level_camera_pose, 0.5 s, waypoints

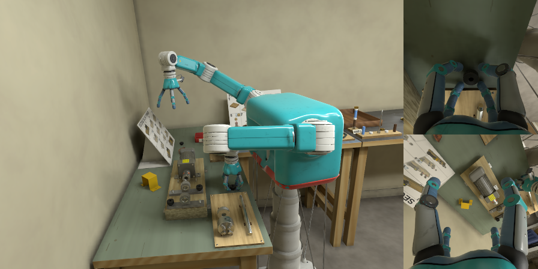R -164 262 1228, 0 100 0, 16 0 -99, 126, tips 0 -73 123, 72 0 123, 0 72 123, -72 0 123. L 91 626 1016, 0 100 -1, 70 1 72, 41, tips 0 27 123, 27 0 123, 0 -27 123, -27 0 123. Base. Camera 634, -3 33 94, 100 8 0
R459566557500600500516500401126t500500500i500500500m500500500r500500500 L523656504500600499570501572041t500500500i500500500m500500500r500500500 B500500500

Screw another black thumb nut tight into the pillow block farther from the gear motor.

L523656504500600499570501572009t500488500i487500500m500511501r513500499
